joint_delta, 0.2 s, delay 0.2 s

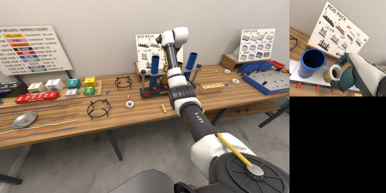R joints 66 27 60 6 -89 11, 628 -516 294, 1 0 -100, 86 -50 1, 48, tips 15 13 124, 24 76 125, 6 76 125, -10 43 56, -22 42 51. Torso joints 344. Base. Head -28 42. Camera 85 -44 649, 63 -35 -70, -47 -88 2

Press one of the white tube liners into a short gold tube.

R504497491494500497512t500492499i500508500m500508500r500499500l500500501 B500500500
